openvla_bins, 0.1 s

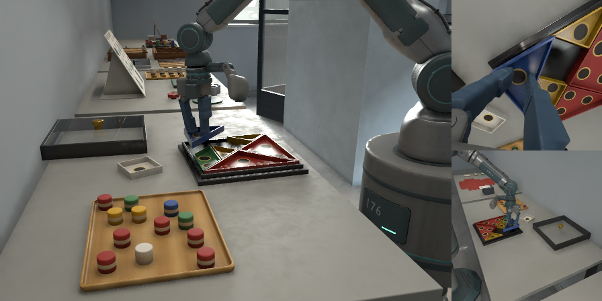R -61 -49 1141, 7 95 29, 87 9 -49, 25. Base. Camera 394, 0 -94 -33

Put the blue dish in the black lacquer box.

128 129 128 126 128 127 80 128 128 128
